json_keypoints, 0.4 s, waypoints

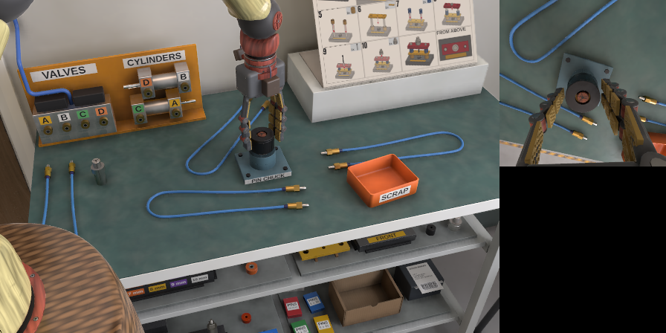R 431 -577 940, 0 0 -100, 12 -99 0, 63. Camera -434 -155 1651, 70 -32 -64, -44 -90 -3
{"arm": {"points": [430.1, -576.4, 1060.0, 425.4, -535.2, 940.0, 435.8, -617.9, 940.1]}}

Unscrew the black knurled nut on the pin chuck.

{"arm": {"points": [430.7, -575.9, 1059.9, 439.5, -556.5, 939.8, 422.8, -596.5, 939.9]}}
